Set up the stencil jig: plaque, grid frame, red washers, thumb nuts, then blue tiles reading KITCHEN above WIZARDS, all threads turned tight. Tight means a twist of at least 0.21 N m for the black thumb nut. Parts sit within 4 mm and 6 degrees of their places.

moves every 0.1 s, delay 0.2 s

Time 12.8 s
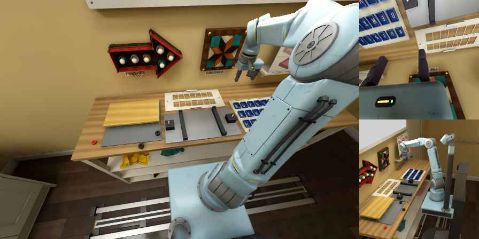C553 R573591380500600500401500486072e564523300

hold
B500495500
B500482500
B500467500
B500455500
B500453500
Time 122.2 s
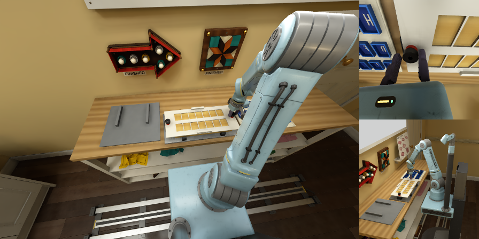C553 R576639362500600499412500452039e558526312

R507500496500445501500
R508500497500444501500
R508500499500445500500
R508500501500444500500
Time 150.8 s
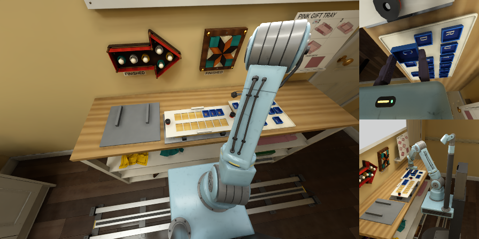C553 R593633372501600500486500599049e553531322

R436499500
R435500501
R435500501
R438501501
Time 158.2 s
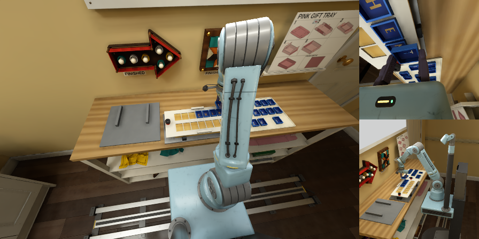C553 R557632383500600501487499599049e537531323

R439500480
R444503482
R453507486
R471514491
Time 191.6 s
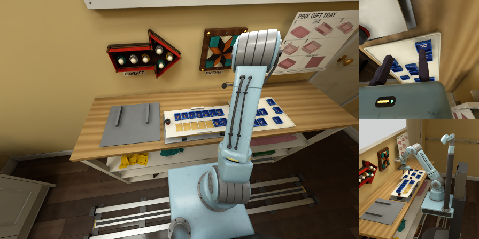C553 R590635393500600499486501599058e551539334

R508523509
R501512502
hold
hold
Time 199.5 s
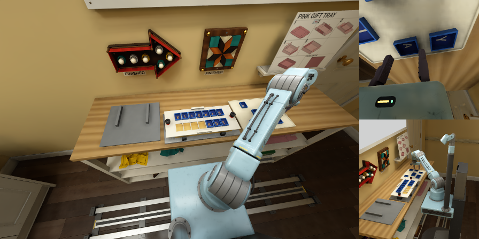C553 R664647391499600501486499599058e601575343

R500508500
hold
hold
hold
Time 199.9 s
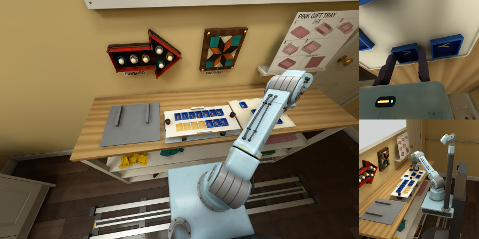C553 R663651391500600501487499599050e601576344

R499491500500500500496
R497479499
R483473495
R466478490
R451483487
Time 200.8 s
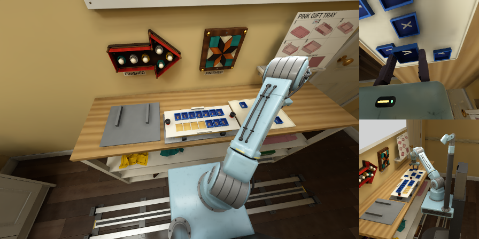C553 R641639384501600501487499599050e580551338

R437491483
R437491482
R439492483
R438493484
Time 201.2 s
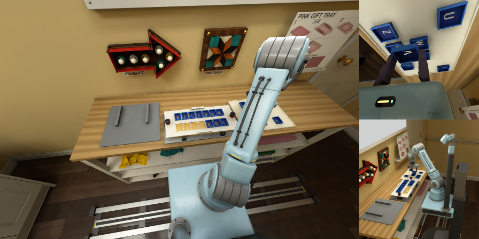C553 R614635377501600501487499599050e562537329

R438494484
R437496483
R438498483
R439499483
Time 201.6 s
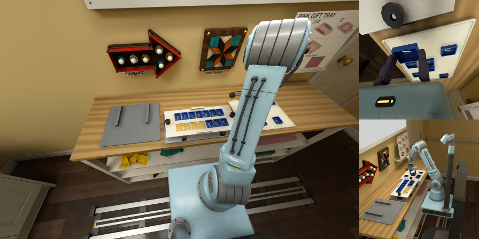C553 R587633369501600501487499599050e548528317

R439500483
R437500483
R439500484
R441501484
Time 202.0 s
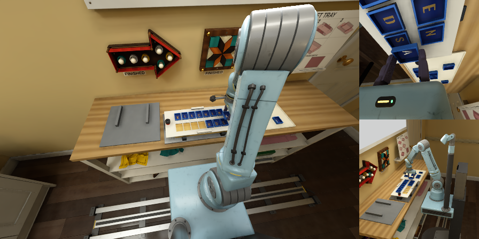C553 R563632362501600501487499599050e540524309

R446504485
R460509489
R479516494
R493516498
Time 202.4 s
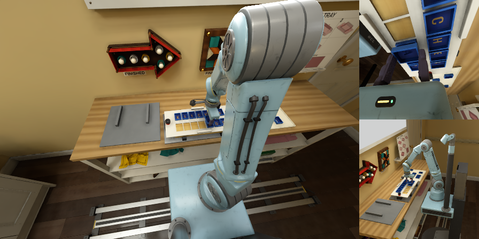C553 R538633356501600501487499599050e532522301

R499509500
hold
hold
R499501500499500500500
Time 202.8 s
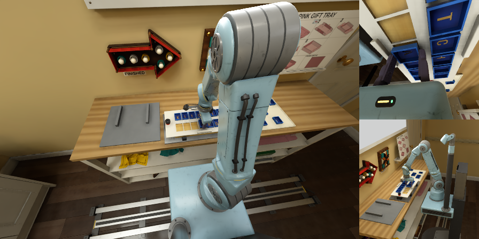C553 R533639354500600500487500599050e529523303

R499503500
R499504500
R500504500
R500504500
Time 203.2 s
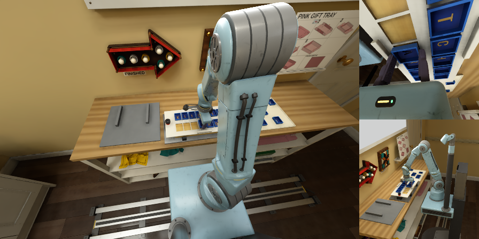C553 R532639354500600500487500599050e529523304

R500504500
hold
hold
hold
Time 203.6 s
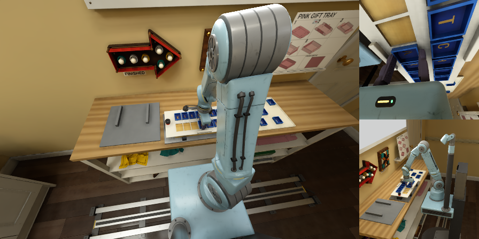C553 R532641354500600500487500599050e528524306

R501500500500500500510
R501500500500500500504
R500500500
hold
R500493501
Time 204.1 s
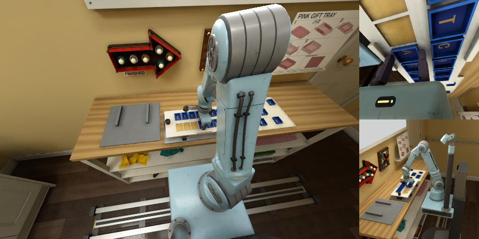C553 R532641354500600500487500599055e528524306

R500481501
R513476503500500500504
R536482505
R555492507
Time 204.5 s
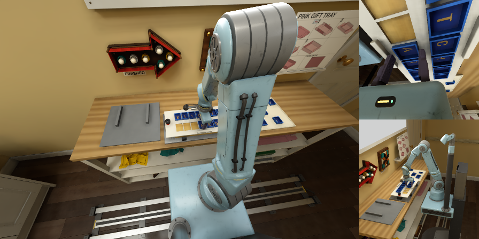C553 R532637354500600500487500599054e529523303

R562497508
R564500508
R564501508
R565501508
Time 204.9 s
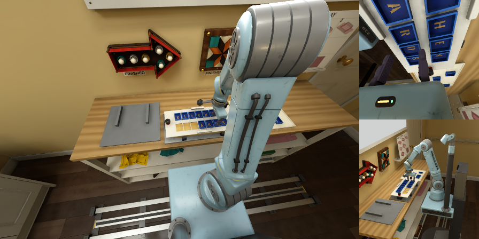C553 R553632357500600500486500599058e537522303

R565501508
R565504508
R564510508
R560517508
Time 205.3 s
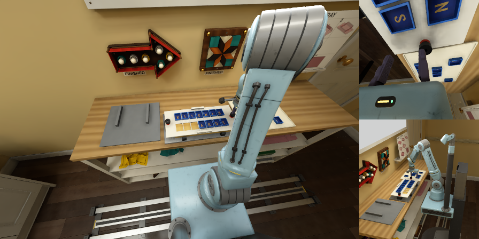C553 R585633361500600500486500599058e550527315

R557522507
R546523506
R528522504
R511515502
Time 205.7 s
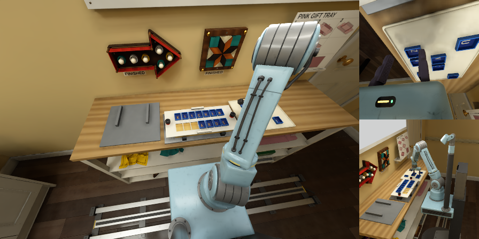C553 R608639364500600499486501599058e561534324

R503507501
R500502500
R499500500
hold
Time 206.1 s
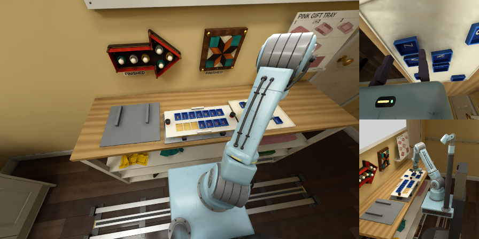C553 R616646365500600500487500599058e568539329

R499503500
R499509500
R500513500
R500514500501500500500
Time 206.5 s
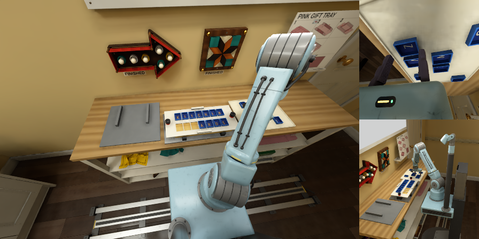C553 R615647365500600500486500599058e568539330

R500510500501500500489
R500505500
hold
R500500500
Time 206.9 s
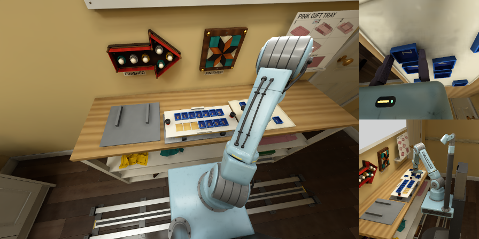C553 R615652365500600501486500599053e569541332

R499492500
R498479500500500500496
R486469498
R467466496
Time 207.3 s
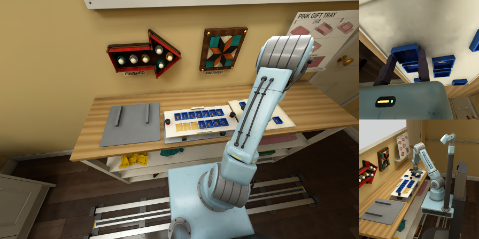C553 R615649365500600500486500599050e569541331

R450470494
R443476493
R439484492
R435491491
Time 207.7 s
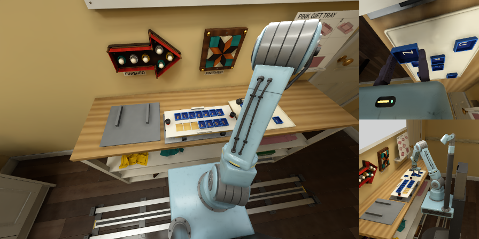C553 R599636363501600501486499599049e558531322

R434497492
R435499492
R436500492
R434500492
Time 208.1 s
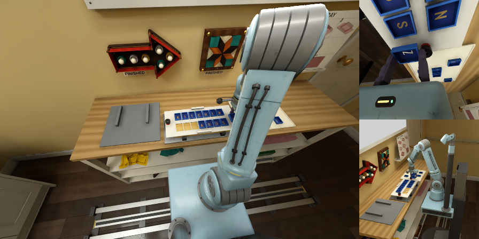C553 R568632359501600501487500599049e542523307

R435500492
R436500492
R439502492500500501500
R443505493
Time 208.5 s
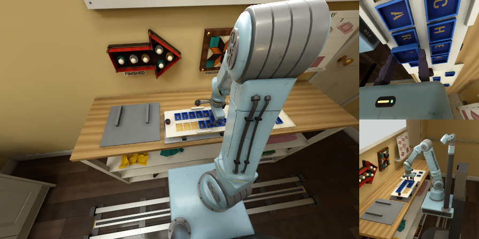C553 R540632355501600501487500599049e533521300

R459510495
R479516497
R493516499
hold
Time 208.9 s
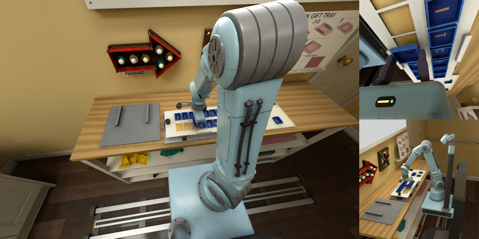C553 R523635353500600501486500599049e528522299

hold
hold
R500500501
hold
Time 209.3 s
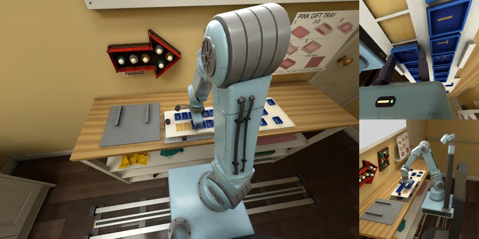C553 R522639352500600500487500599049e525523302

R500501501
hold
R500500501
hold
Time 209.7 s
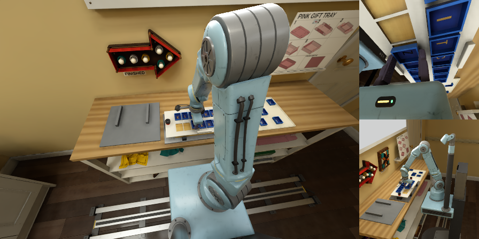C553 R522639353500600500487500599049e525523302

hold
R500501499499500500500
R500503498498500501500
R500504498
R500505499
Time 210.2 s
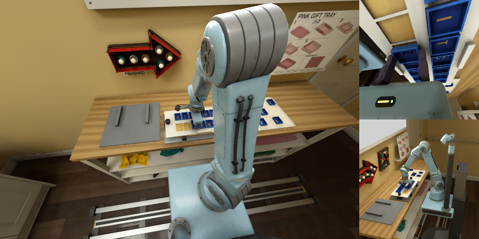C553 R522639352499600499486501599049e525524303

R500505499
R500504500
R500502500
hold
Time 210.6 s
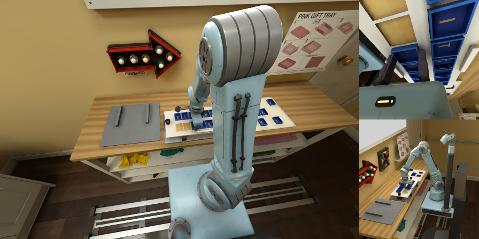C553 R522641352499600499486501599049e525524304

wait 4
R501500499
hold
hold
hold
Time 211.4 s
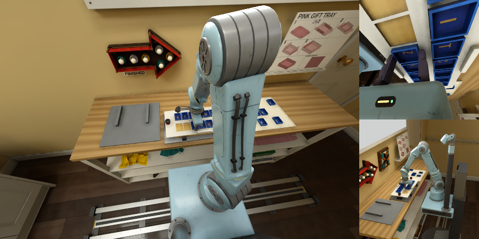C553 R522641352499600499486501599049e525524304

R500500500500500500510
R500500500500500500504
hold
R500500499
R500493500
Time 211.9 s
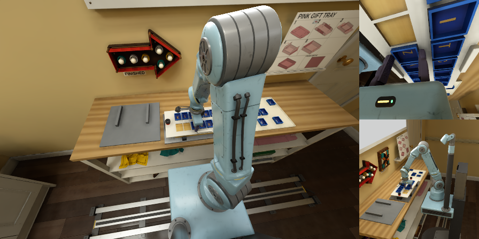C553 R522641352499600499486501599054e525524305

R500482500
R511478502500500500504
R531481505
R548489507
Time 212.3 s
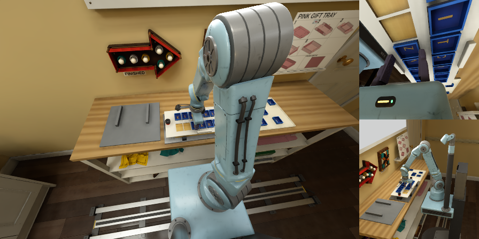C553 R522636352499600499486501599054e526523302

R556495507500500499500
R561499508
R561501508
R562501508
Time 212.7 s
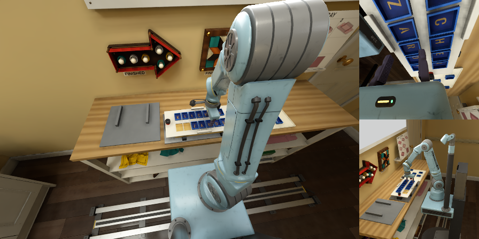C553 R547632356500600499486501599058e535522301

R562500508
R561501508501500499500
R562501508
R563502508
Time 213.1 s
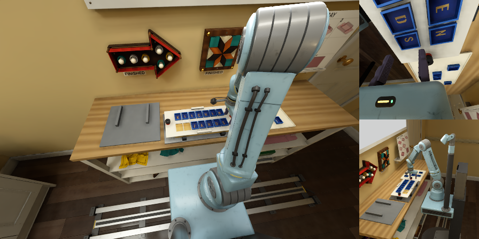C553 R573632359500600499486501599058e544524309

R562504508
R562506508
R561508508
R560509508
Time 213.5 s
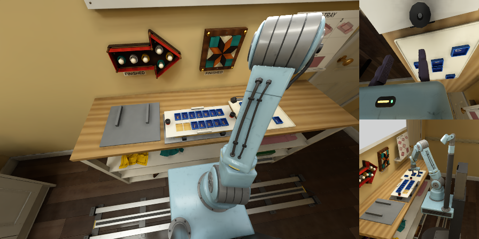C553 R597634362500600500486500599058e552528317

R561510508
R560510508
R560510508
R559510508
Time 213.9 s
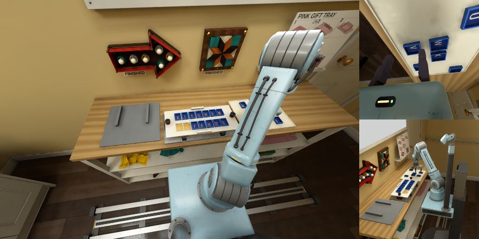C553 R627638366500600500486500599058e572540329

R556510507
R545511506
R527514504
R511511502
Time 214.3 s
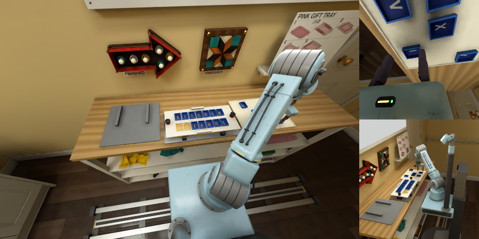C553 R648642369500600500486500599058e585549333

R504506501
hold
hold
R500506501
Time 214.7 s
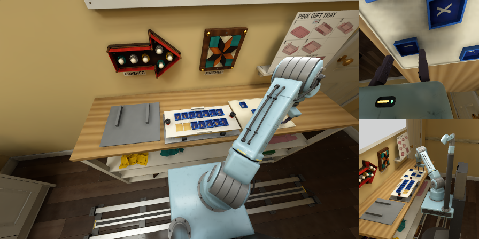C553 R653646370500600500486500599058e591555335

R500512501
R500514501
R500512500501499500489
R500507500
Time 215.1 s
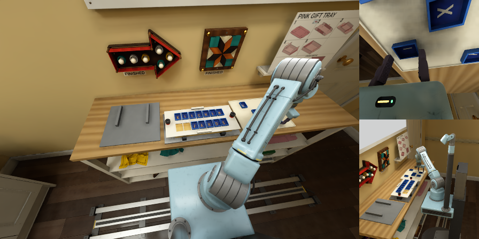C553 R653649370500600500486500599058e591556335

R500502500500500500500
hold
R500498500
R499487500500500500496
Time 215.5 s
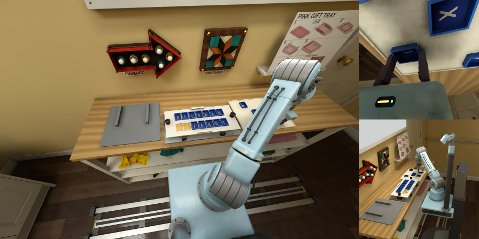C553 R653652370500600500486500599050e592558336

R494476499
R476473497
R457478494
R445484493
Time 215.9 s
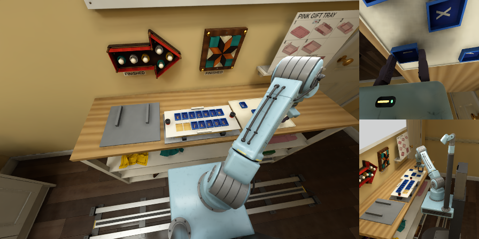C553 R649644370500600501486499599049e587552334

R441488492
R438489492
R440490492
R440490492
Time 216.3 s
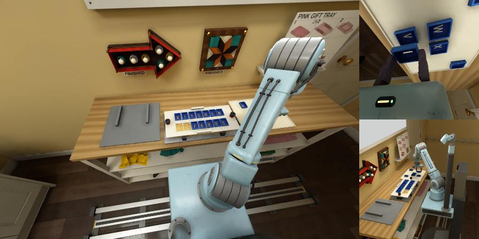C553 R627638367501600501486499599049e575541329

R438491492
R438492492
R440494492
R439496492
